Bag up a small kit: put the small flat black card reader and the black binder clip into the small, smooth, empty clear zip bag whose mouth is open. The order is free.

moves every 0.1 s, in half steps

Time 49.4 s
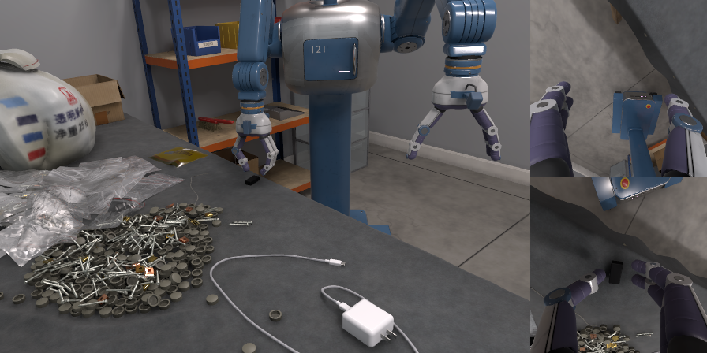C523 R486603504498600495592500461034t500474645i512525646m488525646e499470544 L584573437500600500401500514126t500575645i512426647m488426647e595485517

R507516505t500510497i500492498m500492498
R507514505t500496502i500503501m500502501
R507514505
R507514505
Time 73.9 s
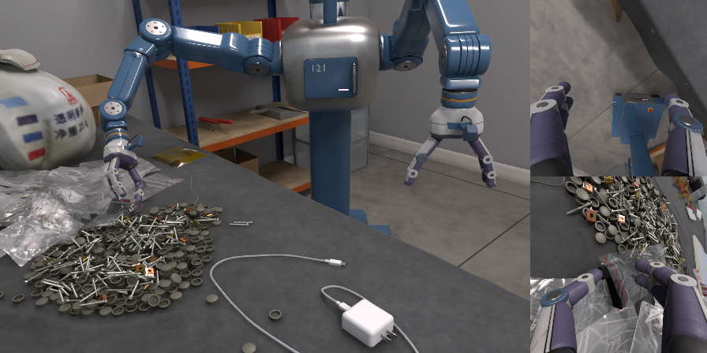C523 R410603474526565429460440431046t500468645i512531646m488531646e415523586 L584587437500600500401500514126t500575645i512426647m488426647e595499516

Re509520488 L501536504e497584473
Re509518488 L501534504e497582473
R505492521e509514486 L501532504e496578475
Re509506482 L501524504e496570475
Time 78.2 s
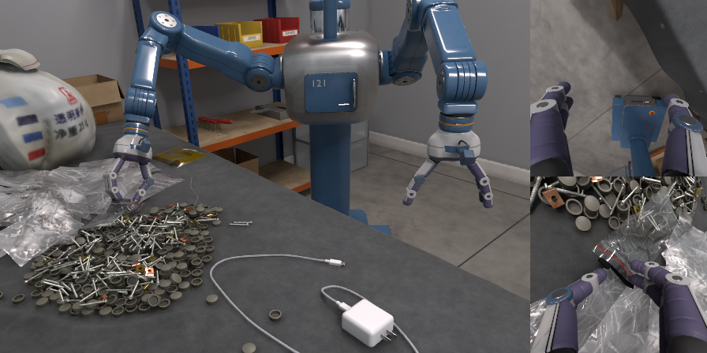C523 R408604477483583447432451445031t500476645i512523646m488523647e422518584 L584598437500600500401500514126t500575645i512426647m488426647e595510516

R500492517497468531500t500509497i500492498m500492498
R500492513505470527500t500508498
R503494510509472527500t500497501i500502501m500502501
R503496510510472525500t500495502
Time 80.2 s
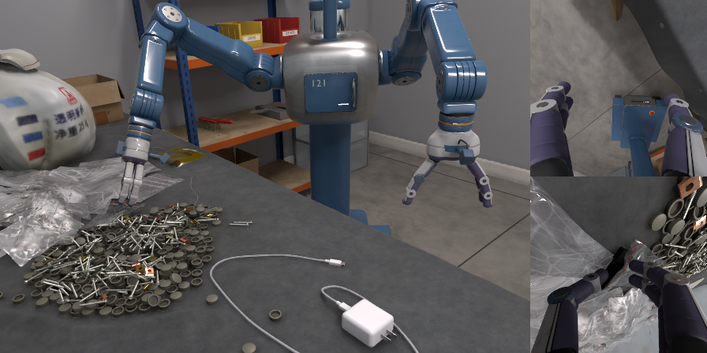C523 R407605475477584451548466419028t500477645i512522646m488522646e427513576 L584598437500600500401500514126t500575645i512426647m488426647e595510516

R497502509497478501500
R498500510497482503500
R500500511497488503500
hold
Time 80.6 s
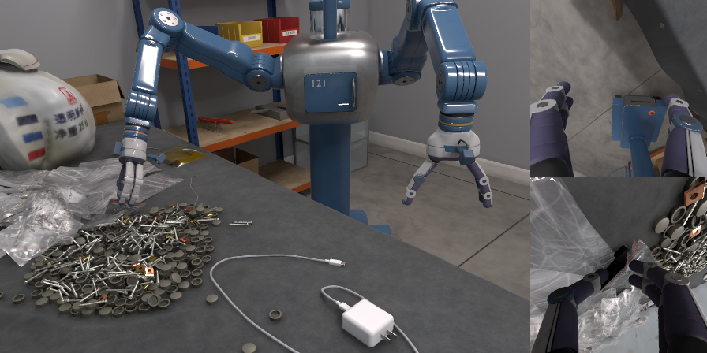C523 R407605474481583447558466426028t500477645i512522646m488522646e424516579 L584598437500600500401500514126t500575645i512426647m488426647e595510516

hold
hold
Ri500499501
hold
hold
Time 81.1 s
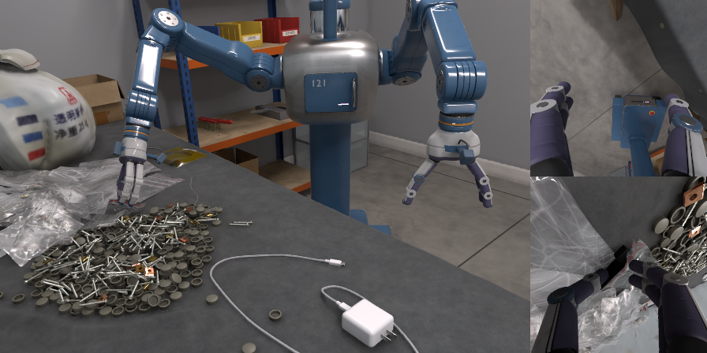C523 R407605474481582447558465426028t500477645i512522647m488522646e424516580 L584598437500600500401500514126t500575645i512426647m488426647e595510516

hold
hold
R500502513i500499500
hold
hold
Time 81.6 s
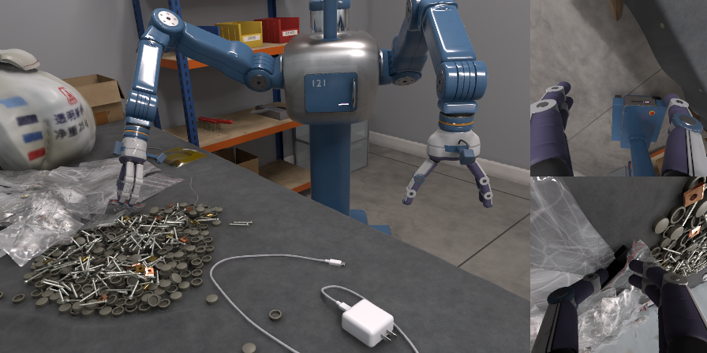C523 R407605474481582447558465426028t500477645i512522647m488522646e424517580 L584598437500600500401500514126t500575645i512426647m488426647e595510516

hold
Ri500499499
Rt500503500i500496499m500497500
R502502511499500497500m500498500
R502502511495500496500t500506498i500493498m500496499
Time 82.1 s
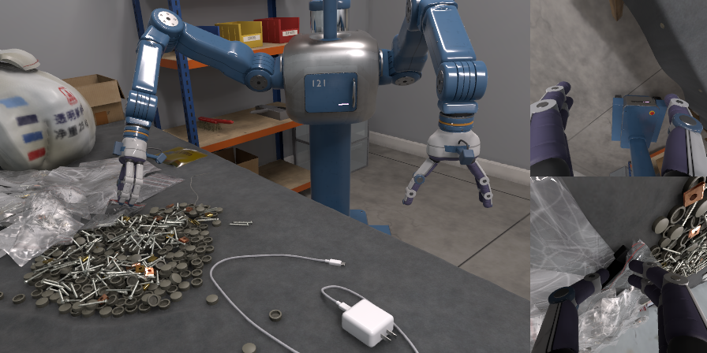C523 R407605474482582446558465426026t500478645i512522647m488521646e424517580 L584598437500600500401500514126t500575645i512426647m488426647e595510516

R502502511493500495500t500508498i500491498m500494499
R502502511493498495500t500507498
R502502511494492498500i500493499m500495499
R500502511495488502500t500495502i500502501m500503501
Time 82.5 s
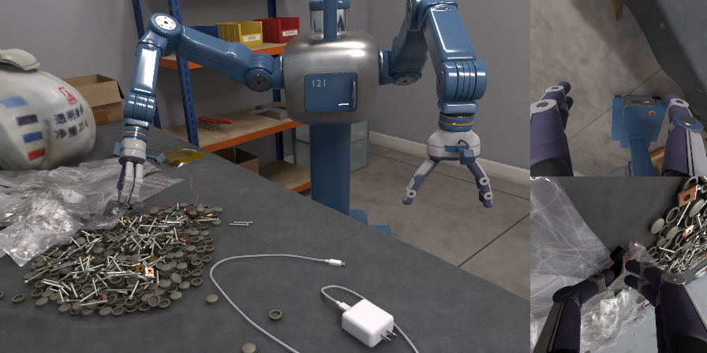C523 R408605474486580441559459430013t500486643i512517646m488515645e421520583 L584598437500600500401500514126t500575645i512426647m488426647e595510516

R500502513497490503500
hold
Ri500503501
hold
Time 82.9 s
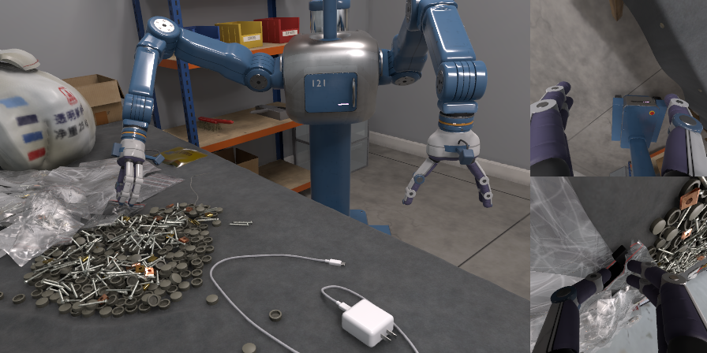C523 R407606474488579439562459434022t500480645i512520647m488518646e420522585 L584598437500600500401500514126t500575645i512426647m488426647e595510516

Ri500501501
hold
Ri500499500
Ri500498500
hold
Ri500497499
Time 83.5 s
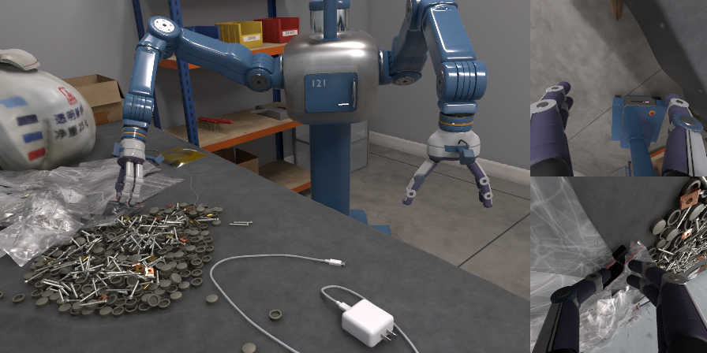C523 R407606473487579439562459434023t500480645i512521647m488519646e420522585 L584598437500600500401500514126t500575645i512426647m488426647e595510516

hold
Ri500496499
hold
hold
hold
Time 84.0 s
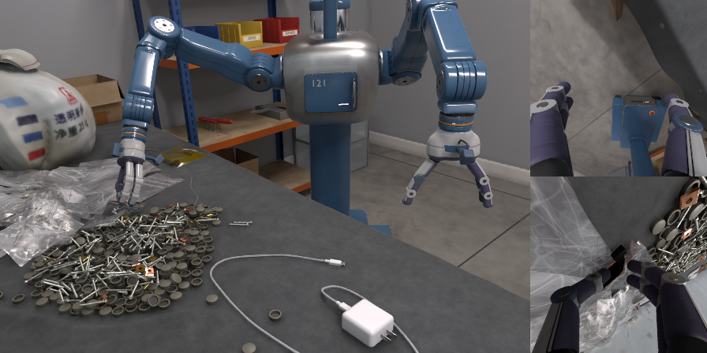C523 R407605473487579439562459434022t500480645i512520647m488519646e420522585 L584598437500600500401500514126t500575645i512426647m488426647e595510516

hold
Ri500497499
hold
hold
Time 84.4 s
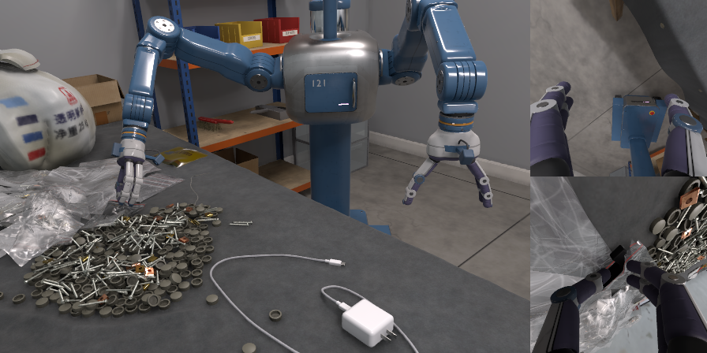C523 R407605473487578439562459434022t500480645i512518646m488519646e420522585 L584598437500600500401500514126t500575645i512426647m488426647e595510516

hold
hold
Ri500499500
hold
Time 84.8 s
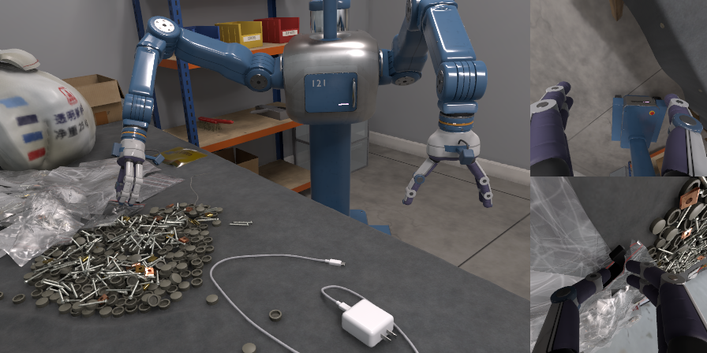C523 R407605473487578439562459434021t500480645i512518646m488519646e420522585 L584598437500600500401500514126t500575645i512426647m488426647e595510516

hold
Ri500500501
hold
hold
Ri500500501
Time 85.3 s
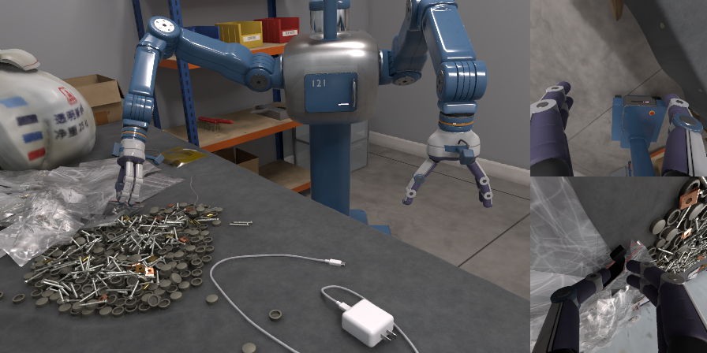C523 R407605474487578439562459434022t500480645i512518647m488519646e420522585 L584598437500600500401500514126t500575645i512426647m488426647e595510516

hold
hold
hold
hold
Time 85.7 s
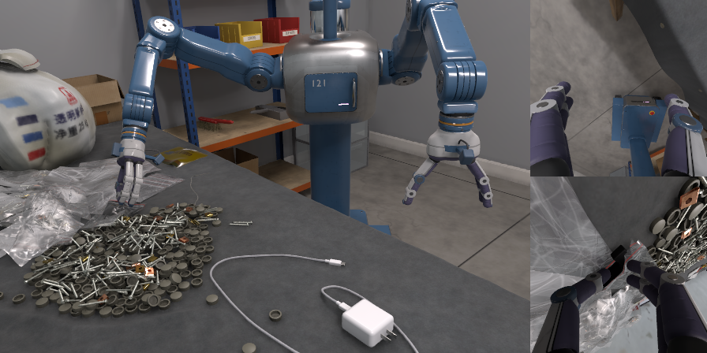C523 R407605473487578439562459434022t500480645i512520647m488519646e420522585 L584598437500600500401500514126t500575645i512426647m488426647e595510516

hold
Ri500499499
hold
R503500516497510497500t500494500i500505499m500506500
R501496520490530492500i500506499
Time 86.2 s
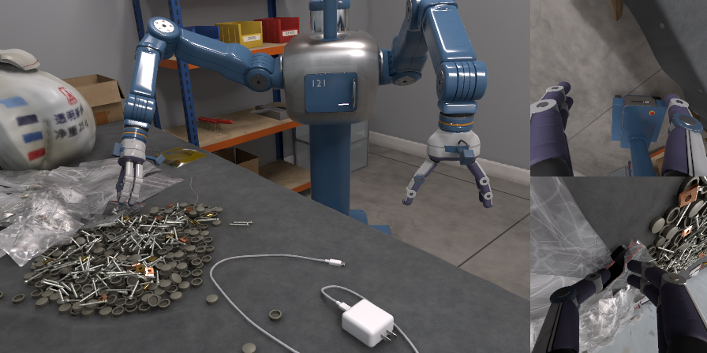C523 R407605474485577438558456431025t500479645i512521647m488521646e420522585 L584598437500600500401500514126t500575645i512426647m488426647e595510516

R500490523483544489500t500493500i500506500
R501488528475550487500i500503500m500503500
R497486525477548481500t500497500
R497486520484544473500t500499500
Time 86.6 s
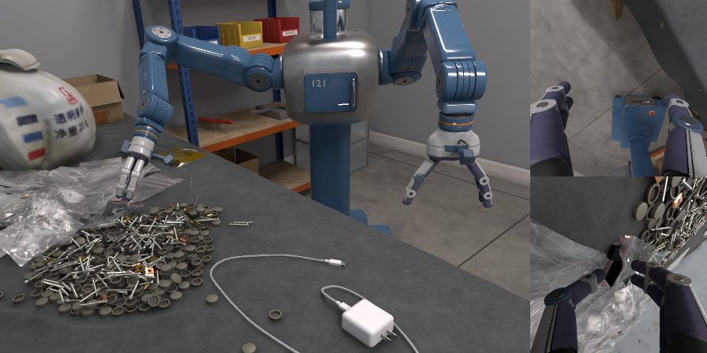C523 R408603476472570435526440424035t500473645i512525646m488525646e417528591 L584598437500600500401500514126t500575645i512426647m488426647e595510516

R496488516490540469500t500501500
R496490516493538468500
R496494516493538468500
R496496516493536468500
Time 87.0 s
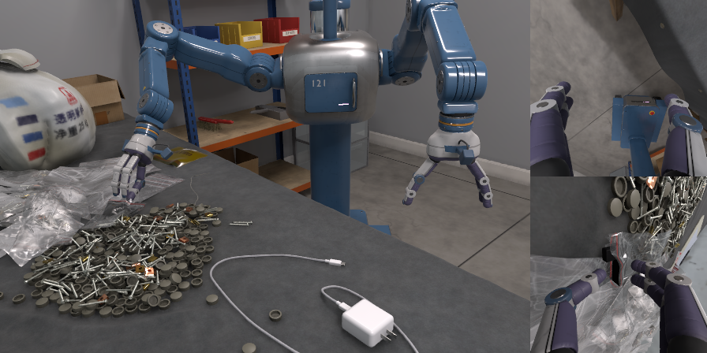C523 R408603477472573438494434425034t500474645i512525646m488525646e418525590 L584598437500600500401500514126t500575645i512426647m488426647e595510516

R497496514495536468500
R497498514495538468500
R498502512495536468500
R498502512493536466500
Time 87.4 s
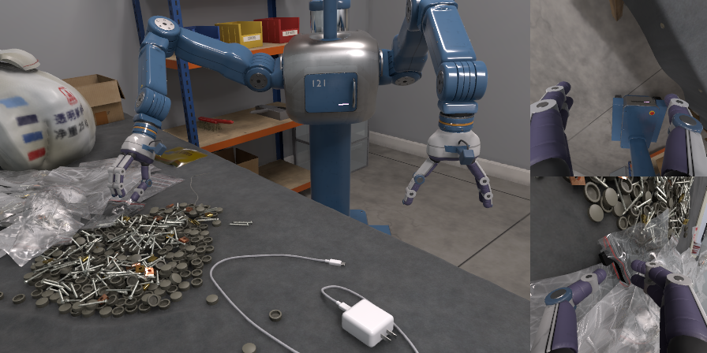C523 R408603477475578442454438436034t500474645i512525646m488525646e420522588 L584598437500600500401500514126t500575645i512426647m488426647e595510516

R498502510495530473500
hold
hold
hold
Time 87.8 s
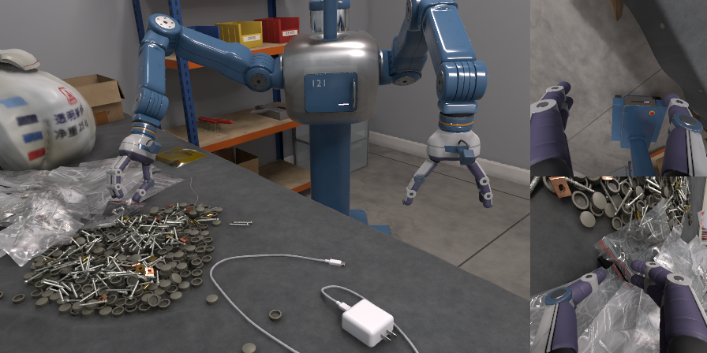C523 R408604477476579443443441442034t500474645i512525646m488525646e421520586 L584598437500600500401500514126t500575645i512426647m488426647e595510516

R497498514
hold
R498498512
hold
hold
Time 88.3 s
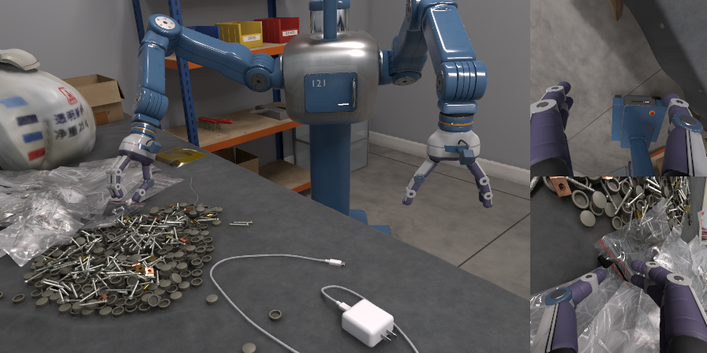C523 R408604477476579443443441442034t500474645i512525646m488525646e420520587 L584598437500600500401500514126t500575645i512426647m488426647e595510516

R498500512497504490500
R500502513495506479500
R500502513496508475500
R500502513497506480500
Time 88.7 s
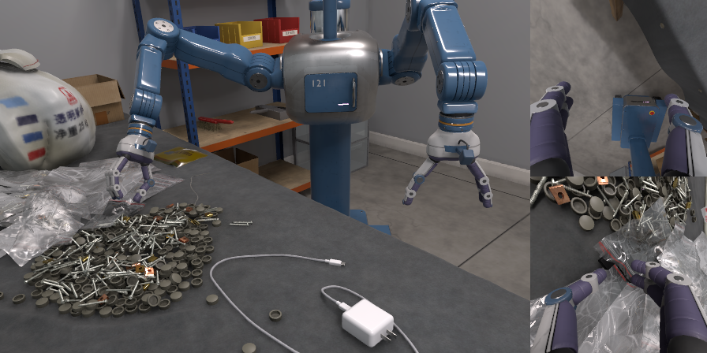C523 R408604477483580442435447446034t500474645i512525646m488525646e419523588 L584598437500600500401500514126t500575645i512426647m488426647e595510516

R502502513497504486500
R502500513
hold
hold
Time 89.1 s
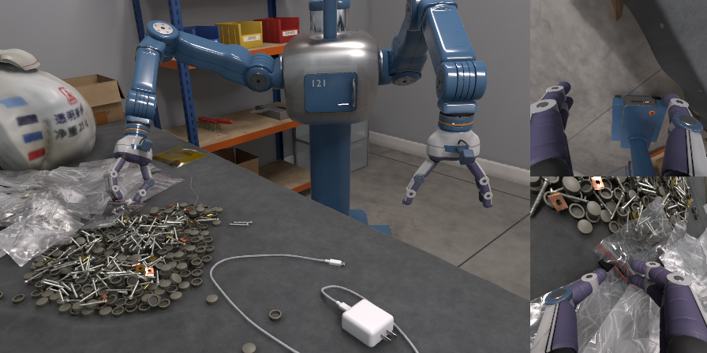C523 R408604477487580441431450448034t500475645i512525646m488525646e418525589 L584598437500600500401500514126t500575645i512426647m488426647e595510516

hold
Rt500499500
Rt500502500i500497500m500497500
R500500513500506506500i500499500m500498500
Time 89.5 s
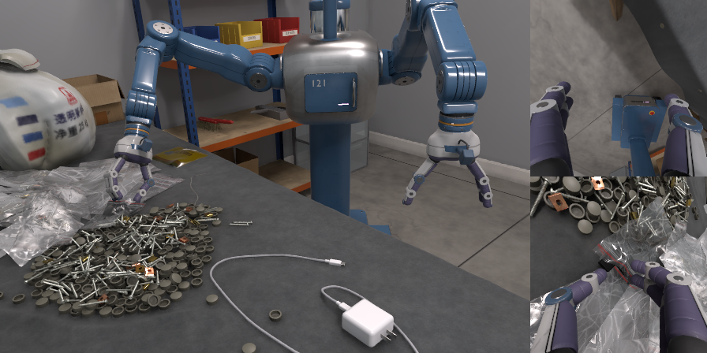C523 R408605477486579441431450448032t500475645i512524646m488524646e418525589 L584598437500600500401500514126t500575645i512426647m488426647e595510516

R499500508498514512500t500505499i500496499m500496499
R500500506493518512500t500509498i500494499m500493499
R498500506493518508500i500494499
R498498506492520504500t500506498i500494499m500494499
